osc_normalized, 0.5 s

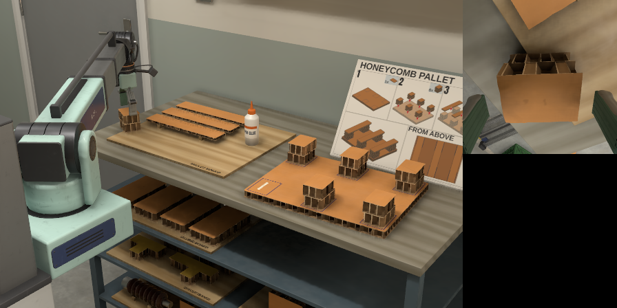R 652 425 73, 0 0 -100, -45 -89 0, 96. Camera -731 -1151 843, 70 58 -41, 63 -78 -2

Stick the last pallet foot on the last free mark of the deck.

[0.001, 0.000, -0.122, 0.000, 0.000, 0.000, -1.00]
